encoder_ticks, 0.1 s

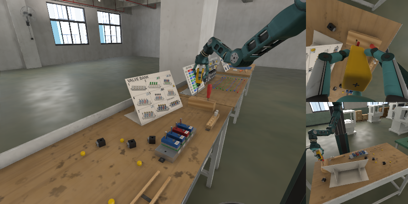R joints 45 44 67 18 -75 153, 517 -391 238, 1 -1 -100, -96 29 -1, 42, tips 0 -29 152, 26 15 152, -25 15 152. Torso joints 842. Base. Camera 223 733 493, 49 -79 -38, -85 -53 1
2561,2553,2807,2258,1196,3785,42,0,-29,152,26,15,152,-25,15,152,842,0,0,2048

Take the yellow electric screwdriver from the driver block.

2526,2500,2978,2253,1079,3819,27,0,-5,142,-4,-2,136,2,-2,137,842,0,0,2048
